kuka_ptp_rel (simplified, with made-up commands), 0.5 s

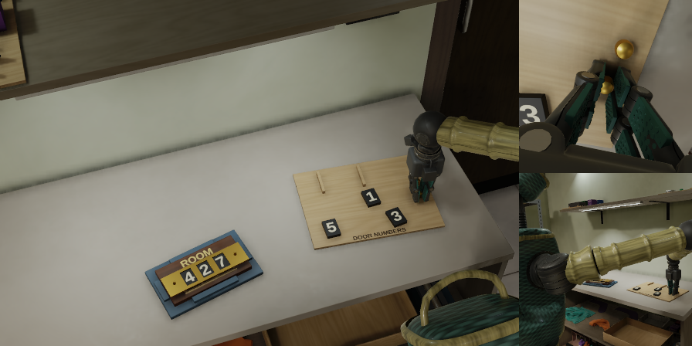R joints 109 44 56 88 -75 -70 -135, 834 -307 850, 0 0 -100, -13 -99 0, 13. Torso joints 579. Camera -345 388 2471, 63 -15 -76, -26 -97 -3

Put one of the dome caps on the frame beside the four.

PTP_REL {A1 0.31, A2 0.44, A3 1.30, A4 0.37, A5 -0.22, A6 -1.47, A7 0.30}
GRIP(0.4)
